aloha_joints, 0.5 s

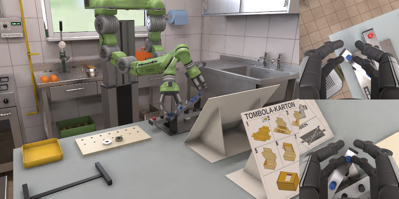R joints -7 4 54 46 127 100 -75, 651 -217 133, 39 -32 -86, -64 -77 0, 17, tips 18 -16 146, 18 16 147, -18 10 145, -18 -15 146. L joints -19 -20 74 57 107 124 -67, 528 173 159, 29 41 -86, 82 -57 0, 21, tips 18 18 146, 18 -19 147, -18 -18 147, -18 18 147. Torso joints 847. Base. Camera 1433 -992 554, -73 61 -31, 64 77 -1
[-0.328, -0.357, 1.285, 1.000, 1.874, 2.167, -1.173, 0.16, 0.018, 0.018, 0.146, 0.018, -0.019, 0.147, -0.018, -0.018, 0.147, -0.018, 0.018, 0.147, -0.128, 0.065, 0.950, 0.811, 2.222, 1.754, -1.317, 0.13, 0.018, -0.016, 0.146, 0.018, 0.016, 0.147, -0.018, 0.010, 0.145, -0.018, -0.015, 0.146, 0.847, 0.000, 0.000, 0.000]

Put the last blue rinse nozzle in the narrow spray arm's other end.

[-0.329, -0.358, 1.287, 1.000, 1.872, 2.169, -1.174, 0.17, 0.018, 0.018, 0.146, 0.018, -0.018, 0.147, -0.018, -0.018, 0.147, -0.018, 0.018, 0.147, -0.128, 0.060, 0.958, 0.813, 2.216, 1.765, -1.325, 0.14, 0.018, -0.017, 0.146, 0.018, 0.017, 0.147, -0.018, 0.011, 0.145, -0.018, -0.016, 0.146, 0.847, 0.000, 0.000, 0.000]
